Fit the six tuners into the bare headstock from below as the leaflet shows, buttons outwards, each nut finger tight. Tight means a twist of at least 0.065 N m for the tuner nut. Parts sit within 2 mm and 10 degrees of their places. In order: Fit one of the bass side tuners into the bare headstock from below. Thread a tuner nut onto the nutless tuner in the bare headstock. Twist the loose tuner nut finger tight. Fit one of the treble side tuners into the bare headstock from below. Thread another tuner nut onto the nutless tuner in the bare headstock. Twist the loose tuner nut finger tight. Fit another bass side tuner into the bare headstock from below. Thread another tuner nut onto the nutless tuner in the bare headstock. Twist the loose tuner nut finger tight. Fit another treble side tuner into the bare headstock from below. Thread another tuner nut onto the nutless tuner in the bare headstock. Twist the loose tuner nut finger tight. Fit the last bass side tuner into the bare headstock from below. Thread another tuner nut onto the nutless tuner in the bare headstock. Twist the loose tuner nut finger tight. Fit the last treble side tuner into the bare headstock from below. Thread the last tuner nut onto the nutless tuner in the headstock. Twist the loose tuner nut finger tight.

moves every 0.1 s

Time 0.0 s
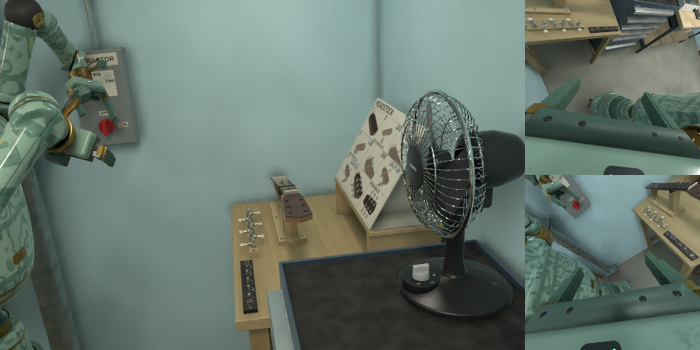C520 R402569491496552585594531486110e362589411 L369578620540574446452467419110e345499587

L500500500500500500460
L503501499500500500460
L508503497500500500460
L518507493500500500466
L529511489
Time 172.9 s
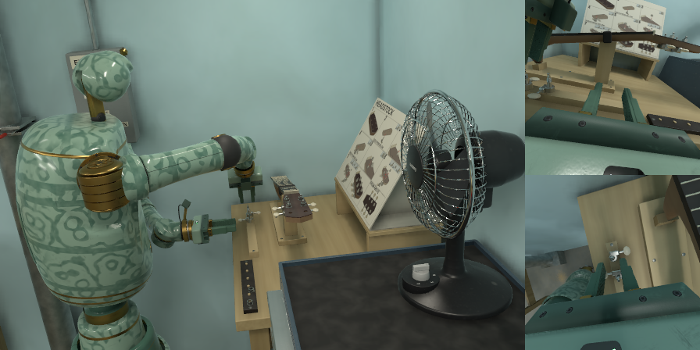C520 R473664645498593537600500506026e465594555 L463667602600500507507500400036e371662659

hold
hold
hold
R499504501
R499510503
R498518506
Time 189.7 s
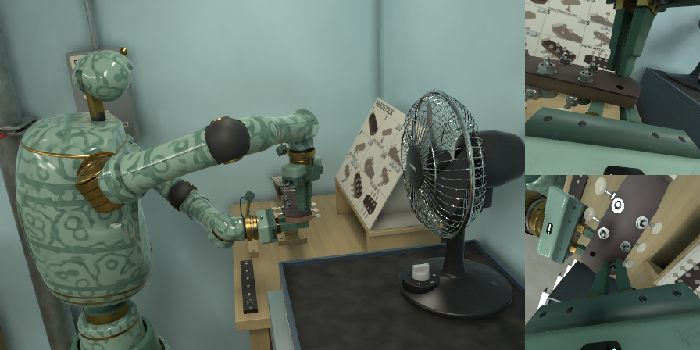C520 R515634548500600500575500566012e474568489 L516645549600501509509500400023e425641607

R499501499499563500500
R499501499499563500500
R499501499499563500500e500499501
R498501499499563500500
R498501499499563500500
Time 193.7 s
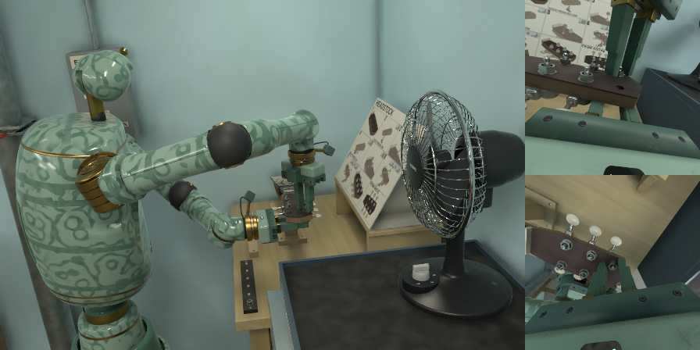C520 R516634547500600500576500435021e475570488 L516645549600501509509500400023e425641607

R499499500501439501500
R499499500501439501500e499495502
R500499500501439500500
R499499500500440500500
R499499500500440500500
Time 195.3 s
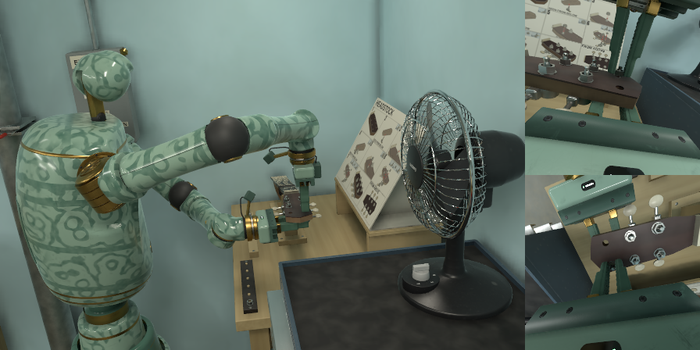C520 R516634547500600500501500600012e474567489 L516645549600501509509500400023e425641607

R499499500500546500500
R499499500500558499500
R499499500499561499500
R499499500499561500500e499499500
R499499500500561500500
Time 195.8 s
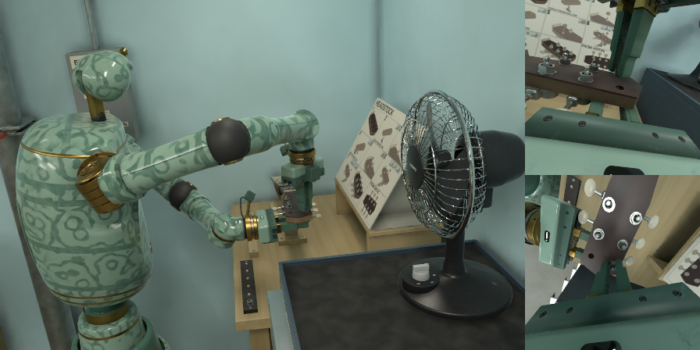C520 R516634548500600500583500556012e475568489 L516645549600501509509500400023e425642607

R499499500500561500500
R499499500499561500500
R499499500499561500500
R498499500499560499500
R498499500499561499500
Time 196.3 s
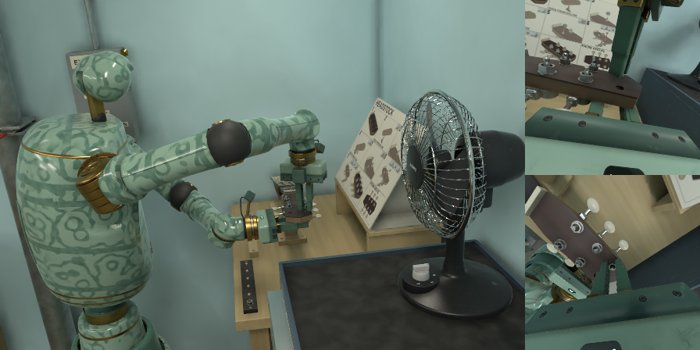C520 R516634548500600500588500452012e475570489 L516645549600501509509500400023e425642607

R498499500500560500500
R498499500500561500500
R498499500499561500500e500499501
R498499500499561500500
R498500500499561500500
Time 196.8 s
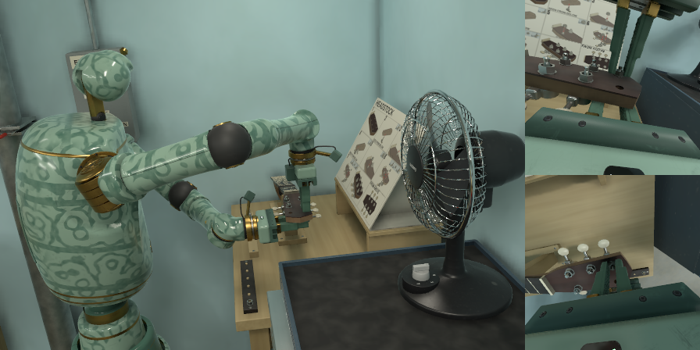C520 R516634547500600500498500400012e475570488 L516645549600501509509500400023e425641607

R498500500500561500500
R498500500500560500500
R498500501500560500500
R498500501499561500500
R499500501499561500500
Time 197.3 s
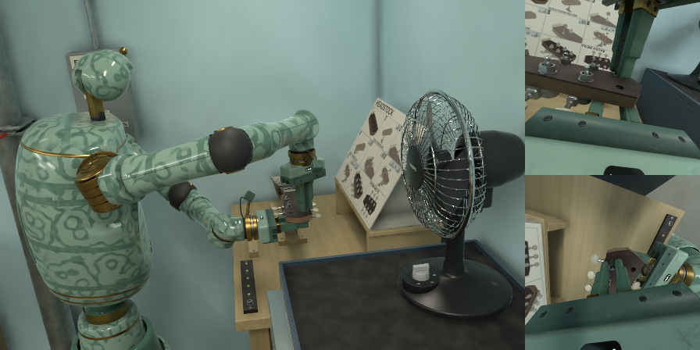C520 R516634547501600500411501455012e475573487 L516645549600500509509499400023e425641607

R499499501500561500500
R499499500500561500500
R499500500500557500500
R499499500500537500500
hold
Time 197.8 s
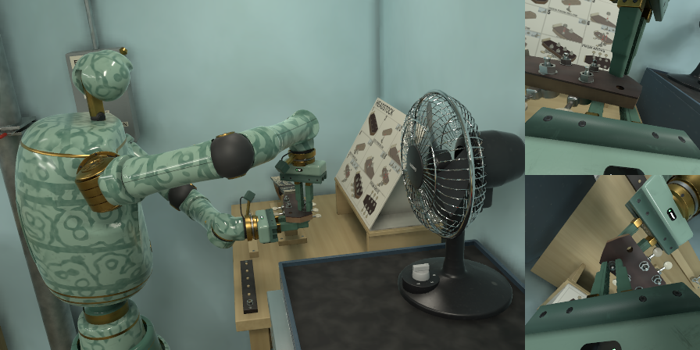C520 R516635547500600500412500548012e476575487 L516645549600501509509500400023e425641607

R499499500500502500500
hold
hold
R499499500500500500510
R499499500500500500509
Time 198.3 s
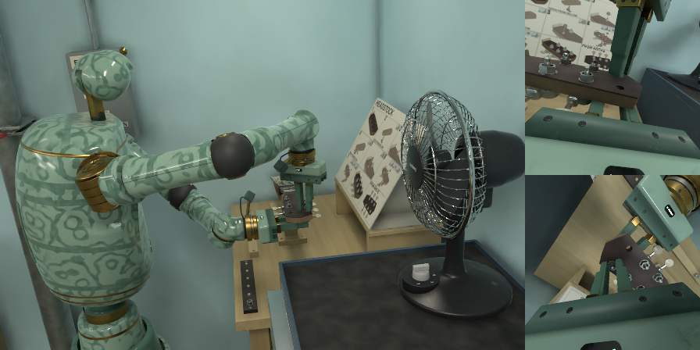C520 R516634547500600500413500549023e476575487 L516645549600501509509500400023e425641607

hold
hold
R499500500500496500500e500495502
R499500500500476500500e499493502
R499499500500454501500
R499498500501441501500
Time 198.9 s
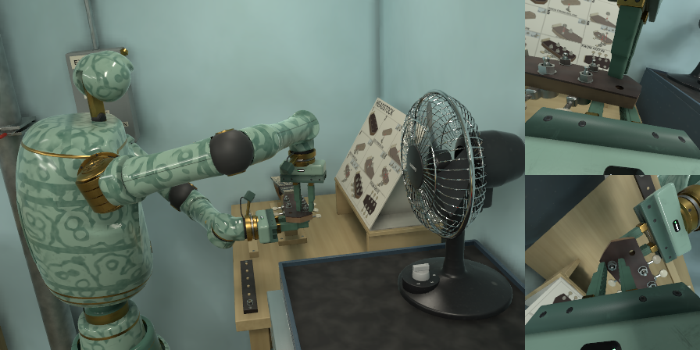C520 R516635547500600500402500519021e476573487 L516645549600501509509500400023e425641607

R499499500501439500500
R499499500501439500500
R499499500500440500500
R499499500500439500500
R499499500500439500500
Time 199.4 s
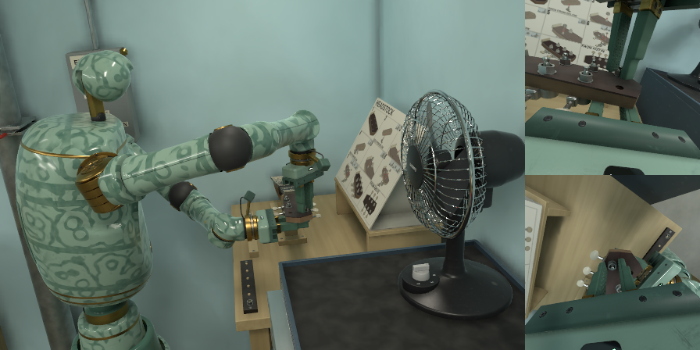C520 R516635547500600500438500421021e475572488 L516645549600501509509500400023e425641607

R499499500501440500500
R499499500501439500500
R499499500500439500500
R499499501500440500500
R499499501500440500500
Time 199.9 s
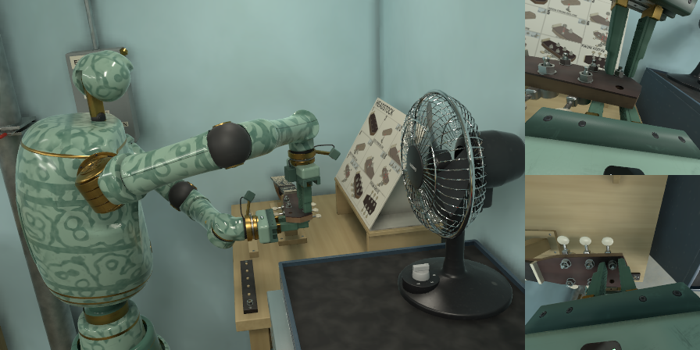C520 R516635547500600500541500409021e475570488 L516645549600501509509500400023e425641607

R499499500500439501500
R499499500500439501500
R500499500501440500500
R499499500501440500500
R499500500501439501500
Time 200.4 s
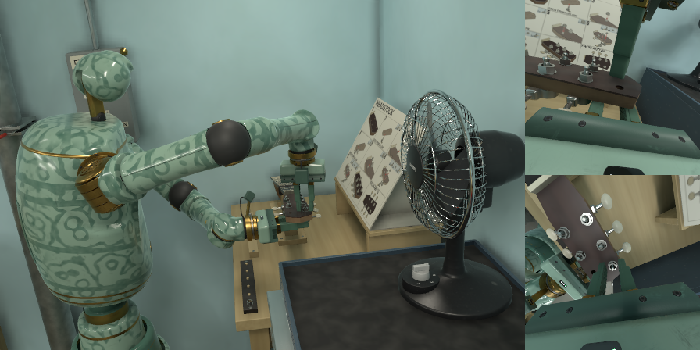C520 R516634547500600500600500494021e475569489 L516645549600500509509500400023e425641607

R499500500500439501500
R499499500500439500500
R499499500501439500500
R499499500501439501500
R500499500500440501500
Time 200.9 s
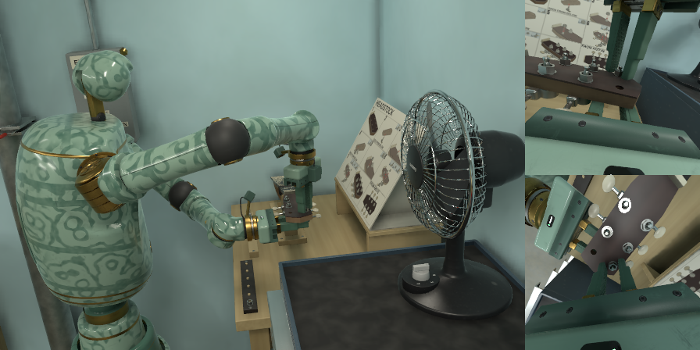C520 R516635547500600500551500586021e474568489 L516645549600500509509500400023e425641607

R499499501500444500500
R499499500500463500500
R499499499500485500479
hold
hold
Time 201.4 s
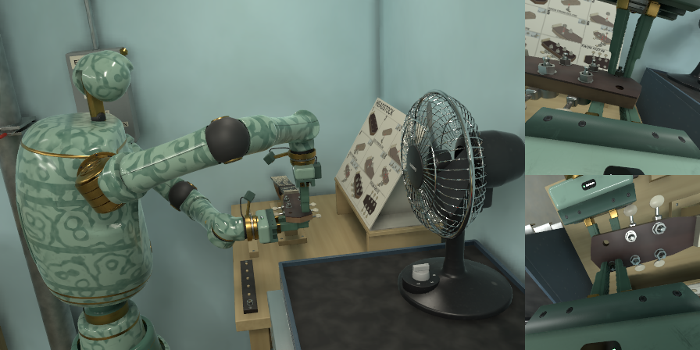C520 R516635547500600500499500600012e474568489 L516645549600500509509500400023e425641607

hold
R499499500500504500500
R499499500500523500500e499498500
R499499500500544499500
R499499500499555499500
R499499500499557500500
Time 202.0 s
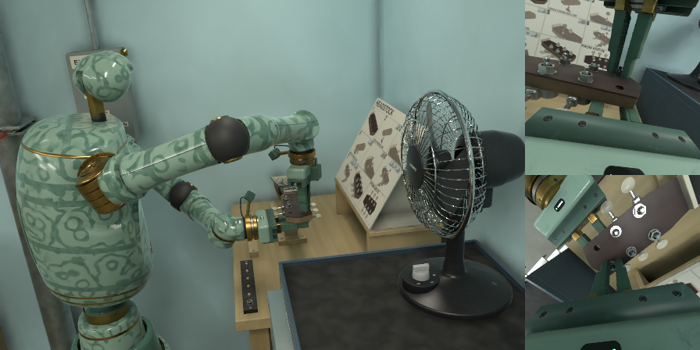C520 R516635547500600500549500587012e474568489 L516645549600500509509500400023e425642607

R499499500500557500500
R499499500500558499500
R499499500499557499500
R499499500499557500500
R499499500499557500500
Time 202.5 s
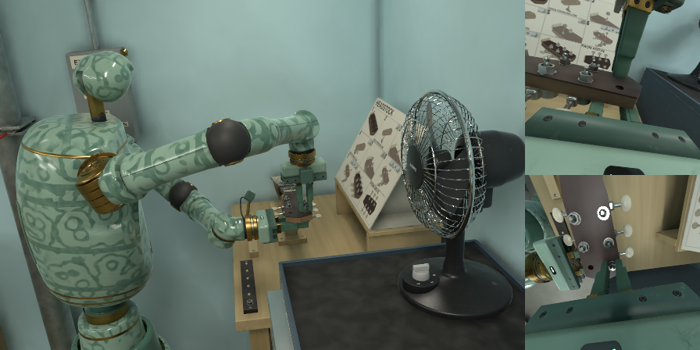C520 R516635548500600500600500504012e475569489 L516645549600501509509500400023e425642607

R498499500500558500500e500501499
R498499500500558500500
R498499500499557500500
R498499500499557500500
R498499500499557500500
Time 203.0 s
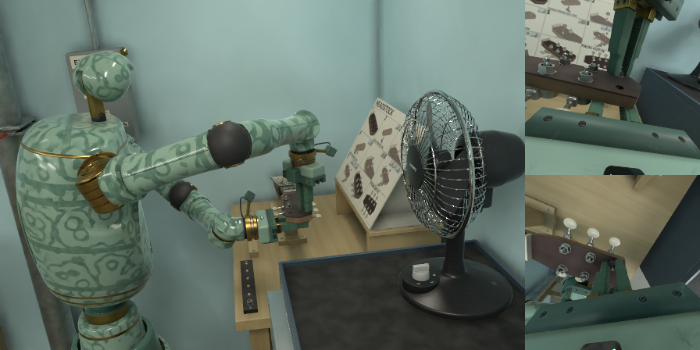C520 R516635547500600500555500416012e475570488 L516645549600500509509500400023e425642607

R498499500500557500500
R498500500500557500500
R498500500499557500500e500500501
R498500500499558500500
R498500501499557500500
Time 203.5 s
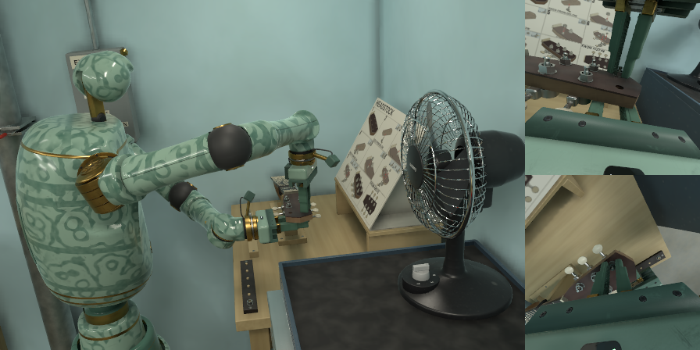C520 R516635547500600500456500410012e475571488 L516645549600500509509499400023e425642607

R498499501500557500500
R499499501500557500500
R499499501500557500500
R499500501500557500500
R499500501500553500500
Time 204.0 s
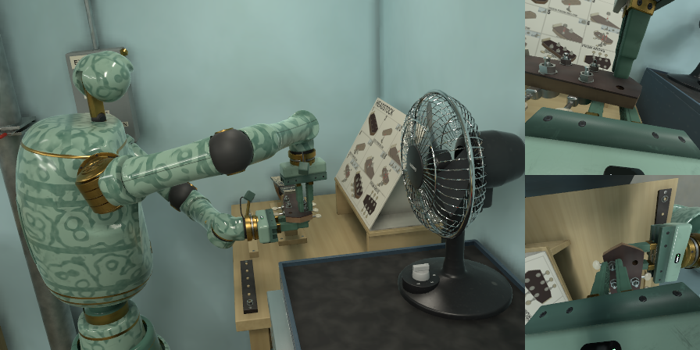C520 R516635547500600500400500491012e476574487 L516645549600501509509499400023e425642607

R499499500500535500500
hold
R499499500500502501500
hold
R499499501500500500500
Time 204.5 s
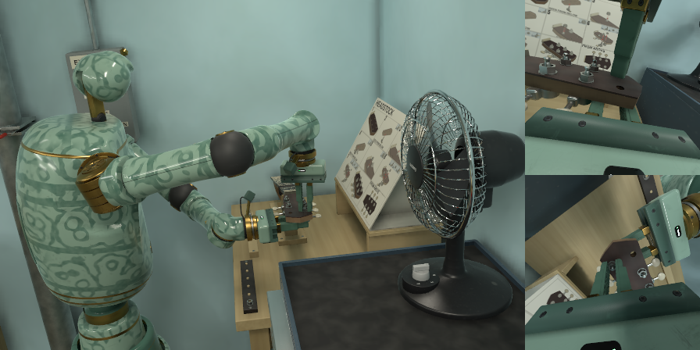C520 R516635547500600500402500522012e476575487 L516645549600501509509500400023e425642607

hold
hold
R499499500500500500510
R499499500500500500509
hold
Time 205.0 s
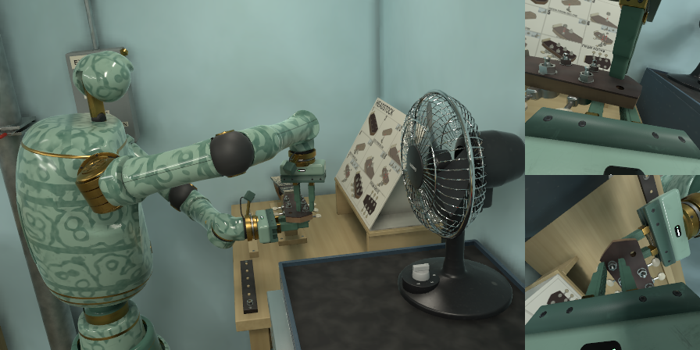C520 R516635547500600500402500522021e476574487 L516645549600500509509500400023e425642607

R499500500
R499500500500496500500
R499499500500477500500
R499499500500456500500
R499499500501444500500
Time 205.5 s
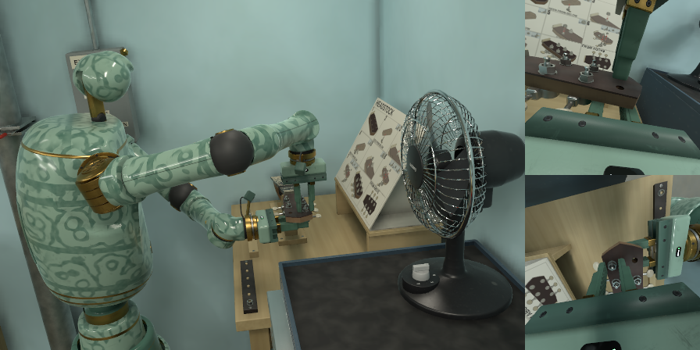C520 R516635548500600500402500480021e476574487 L516645549600500509509500400023e425642607

R499499500501442500500
R499499499500442500500
R499499500500441500500
R499499500500442501500e499493504
R499499500500442500500
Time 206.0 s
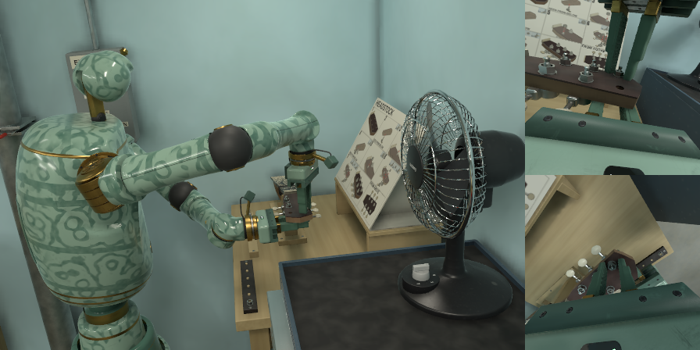C520 R516635547499600500468500405021e475572488 L516645549600500509509500400023e425642607

R499499500501442500500
R499500500501442500500
R500499500500441500500
R499499500500442500500
R499499500500442501500
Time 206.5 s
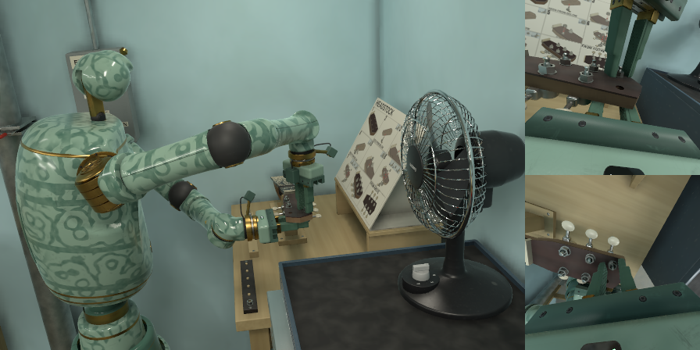C520 R516635547500600500566500425021e475570488 L516645549600500509509500400023e425641606

R499499500500441501500
R499499500501441500500
R499499500501442500500
R499499500501442500500
R499499500500442500500
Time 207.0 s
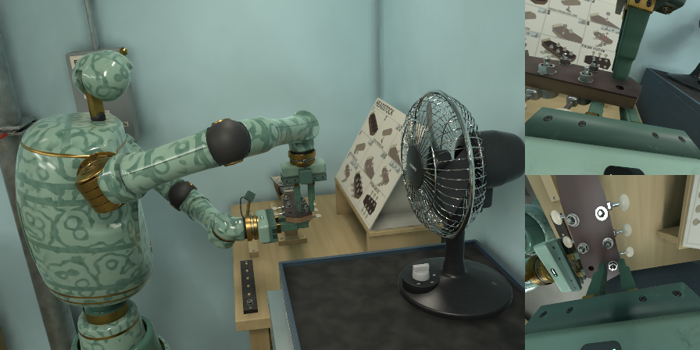C520 R516635548500600500598500520021e475569489 L516645549600500509509500400023e425641607

R499499500500442501500
R499499500500446501500
R499499500500465500500
R499499500500486500479
hold
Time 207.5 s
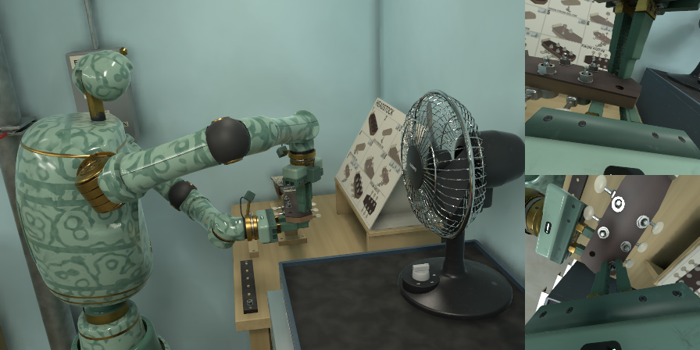C520 R516635547500600500567500574012e475568489 L516645549600501509509500400023e425641606

hold
hold
R499499500500504500500
R499499500500524499500
R499499500500547499500
R499499500500559500500e500499501
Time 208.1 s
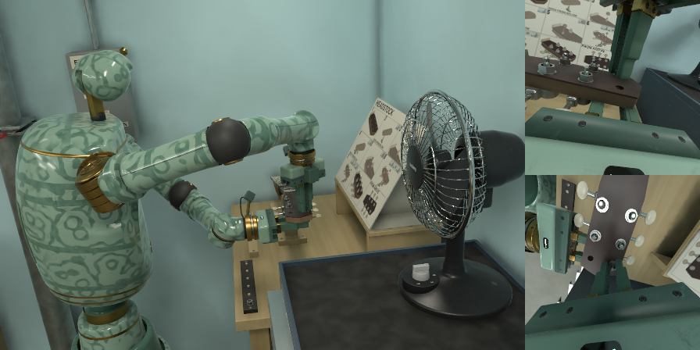C520 R516635548500600500588500548012e475569489 L516645549600500509509500400023e425641607

R499499500500561500500
R499499500499561499500
R499500500499561499500
R499500500499561500500
R498500500500561500500
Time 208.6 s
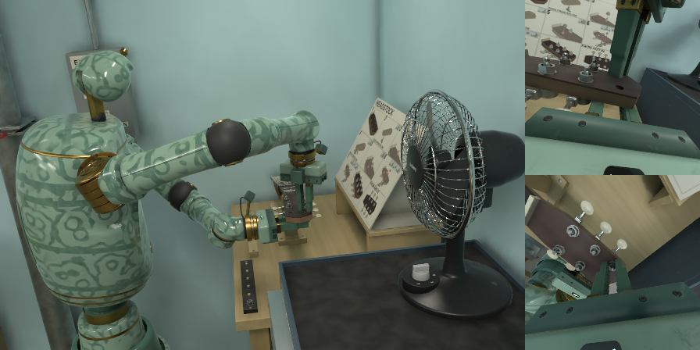C520 R516635547500600500582500443012e475569489 L516645549600501509509500400023e425642607

R498500500499561500500
R498500500499560500500
R498500500499561500500
R498500500500561500500
R498500501500561500500
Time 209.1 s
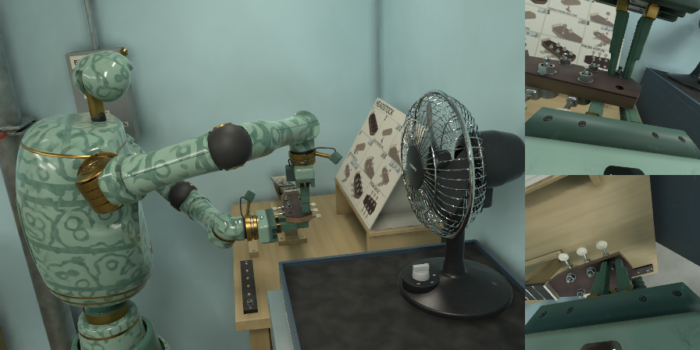C520 R516635547500600500488500401012e475571488 L516645549600501509509500400023e425642607

R498500501499561500500
R498500501499561500500
R498500501500561500500e501501500
R498500501500561500500
R498500501500559500500
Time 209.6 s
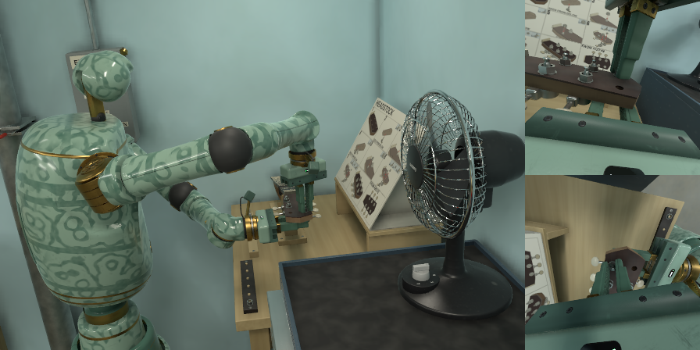C520 R516635547500600500406500465012e475573487 L516645549600501509509500400023e425642607

R498500501500550500500
R498500501500539500500
R499500501500522500500
hold
hold
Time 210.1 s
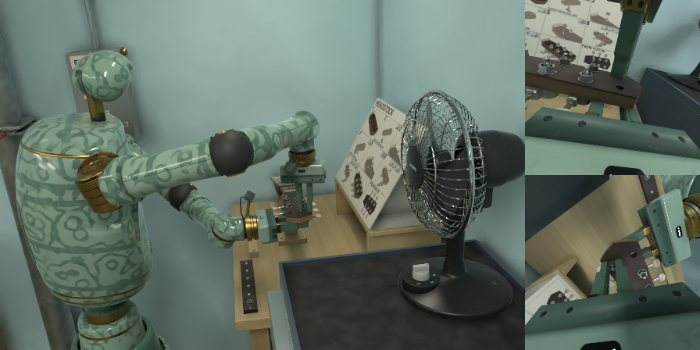C520 R516635547500600500402500521012e476574487 L516645549600501509509500400023e425642607

hold
R499500501500516500500
R499500501500529500500
R499500501500523500500
R499500501500509500500
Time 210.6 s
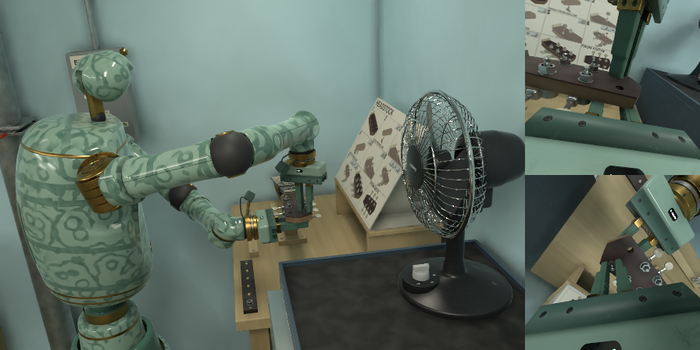C520 R516635547500600500411500546012e476575487 L516645549600501509509499400023e425642607

hold
hold
R499500501500500500510 L500499500500500499510
L500499500500500499504
hold
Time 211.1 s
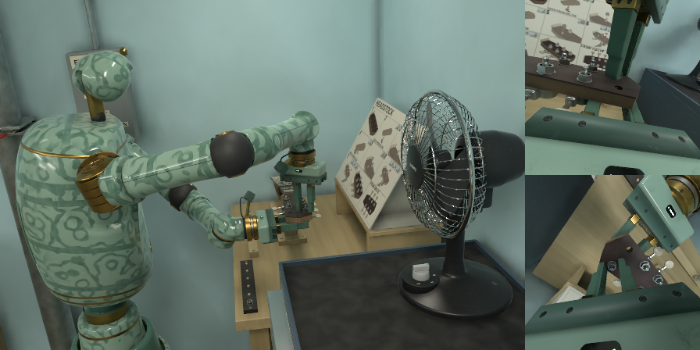C520 R516635547500600500412500548022e476575487 L516645549600500509509499400031e425641606

hold
R499497500 L499501501
R499491500 L499507500
R499484501500498500504 L498514501500500500509
R495482507501490499500 L490520501
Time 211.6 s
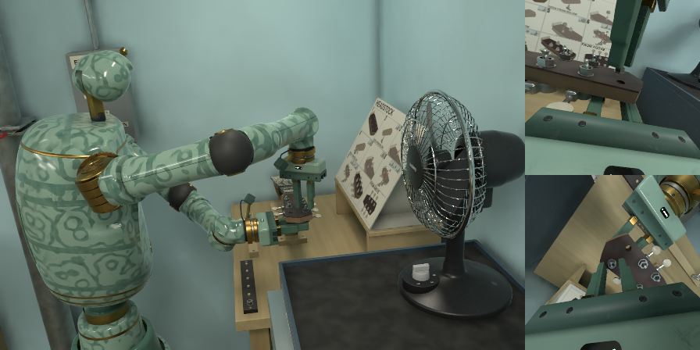C520 R515632547500600500412500547027e476573487 L516647549600500509509499400027e425642606

R489483514501478498500 L480522503
R481490523502463496500 L465517504500501500500
R476497529503453495500 L455510506
R473501532503447495500 L450508509501501500500
R472501534503445495500 L452508514
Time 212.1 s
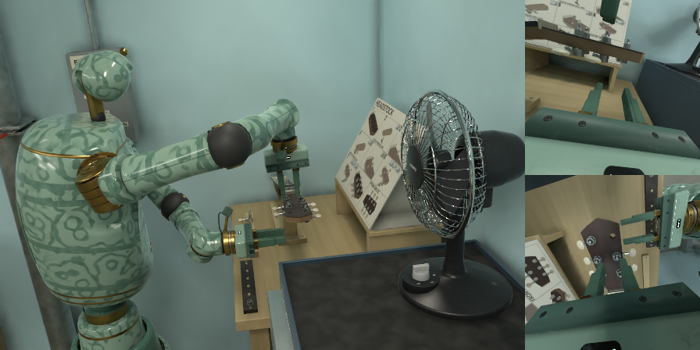C520 R506628559505600506402506482026e475570489 L498655551600500507507500400036e415653613

R471501535503445494500 L458509524500501499500
R471501534503445494500e502497512 L464509534e481515539
R472502534503445495500 L471510542
R473502534503446495500 L477510546
R476505533503447495500 L479510548
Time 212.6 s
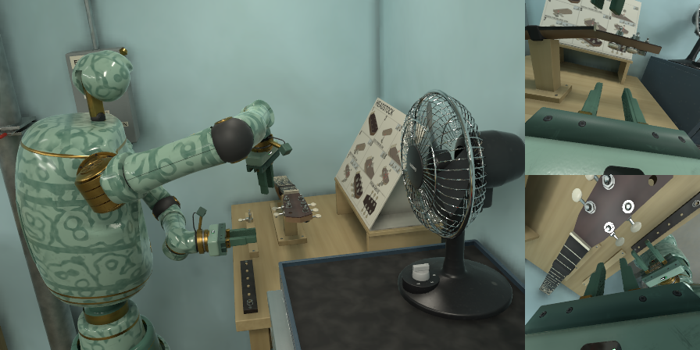C520 R492629575505599515453516413026e477570496 L481660565600500506506500400036e404661633

R479508533503449494500 L480509548
R482515538503454492500 L480509547500499500500e481497545
R484521543503459490500 L480509547e481493544
R488527546503462489500 L481509547
R492530546503464489500 L482508544
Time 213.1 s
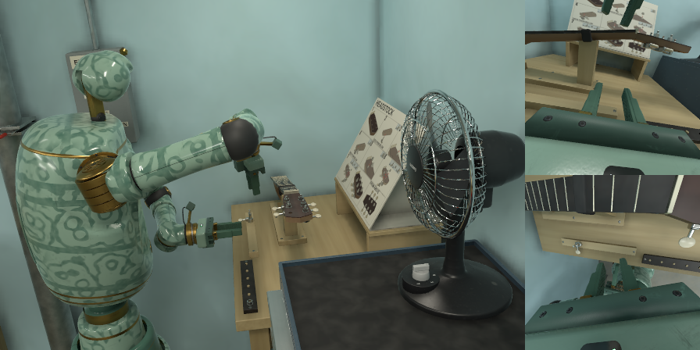C520 R482637594503597523536520409026e479575512 L469665589600500506506500400036e392659657

R494531545503464489500 L486506533
R494532545504464489500 L491504521
R494532545504464489500 L496502510
R494532545504464489500
R494530543503466489500
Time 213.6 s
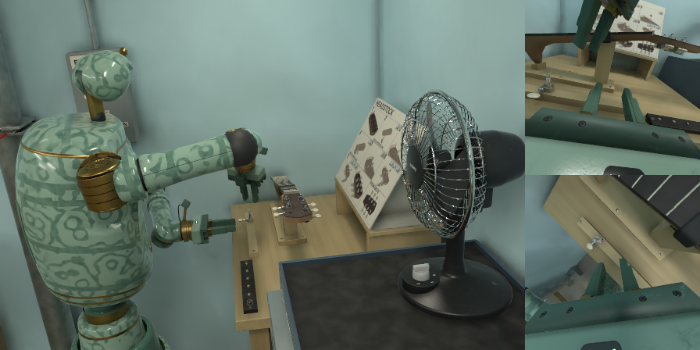C520 R477655620504595532590510458026e477586532 L463667601600499507507500400036e386656665

R495527539503470490500
R496520529503477492500
R498513518502485495500
R500506508501493497500
hold
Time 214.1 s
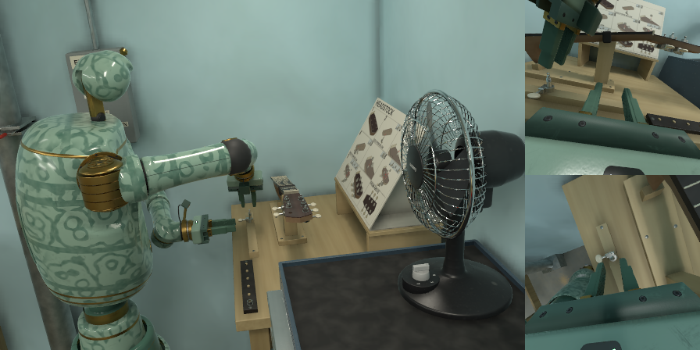C520 R474664633502593536600500494026e472594544 L463667601600499507507500400036e386656665

hold
hold
hold
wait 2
R500504501
R500511503
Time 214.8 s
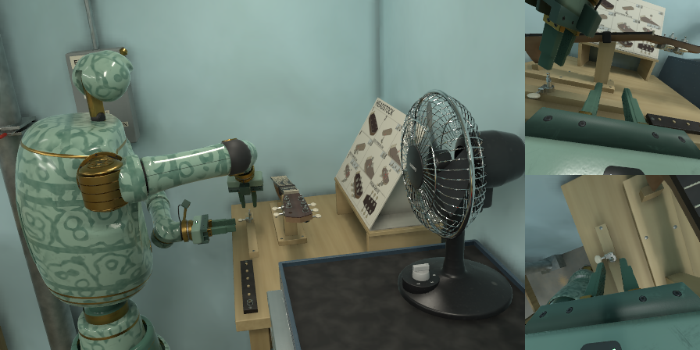C520 R475665634503593536600500493026e472594544 L463667601600499507507500400036e386656665

R499519505
R499523506500499500500
R499520505
R499514504
R499507502
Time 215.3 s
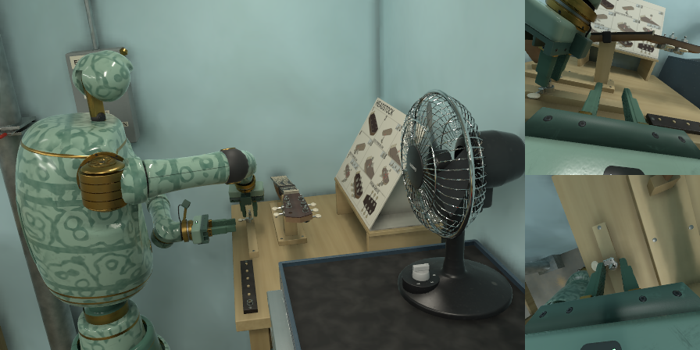C520 R474675636502593536600500494026e470601548 L463667601600499507507500400036e386656665

hold
hold
hold
R500500500500500500474
hold
hold
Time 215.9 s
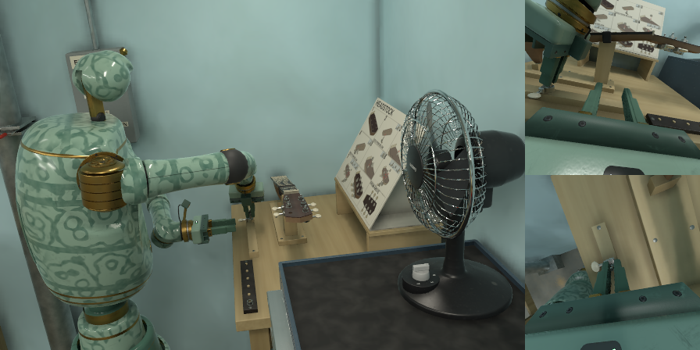C520 R474675636502593536600500494008e469601548 L463667601600499507507500400036e386656665

hold
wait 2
R499492500
R499483500
R500468500
R500460496
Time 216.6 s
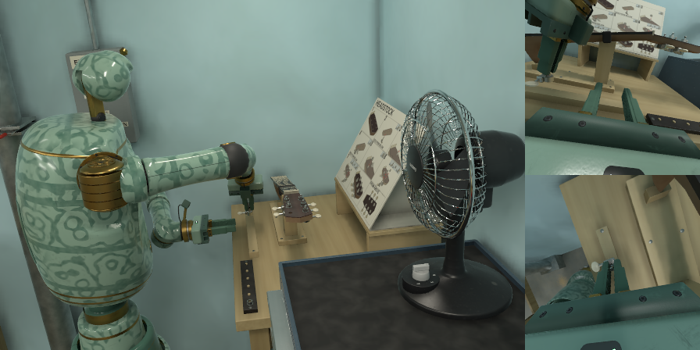C520 R474666636503593536600500494008e470597547 L463667601600499507507500400036e386656665

R500465481500498500500
R500478463500496500500
R501490452500495501500
R501496448500495501500
R500499448500495501500
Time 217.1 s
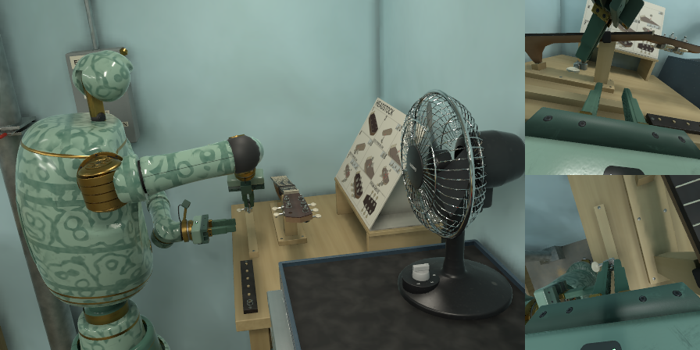C520 R475658616500593537600499501008e478588528 L463667601600499507507500400036e386656665

R500499451499495501500
R499500462499496501500
R499500475499497500500
R499500488
R500500496
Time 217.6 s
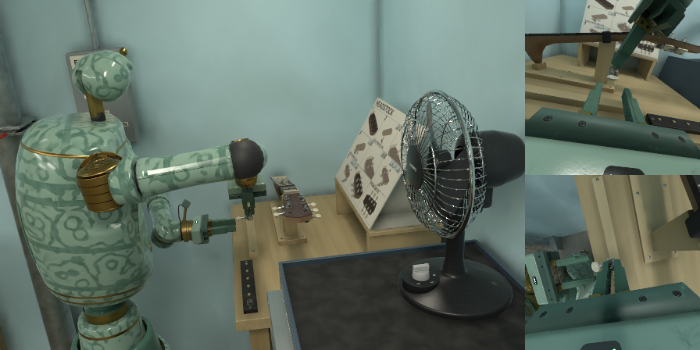C520 R476657602498593536600500506008e480586513 L463667601600499507507500400036e386656665

hold
hold
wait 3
L504498500
L510496501500499500500
L517494501500498500500
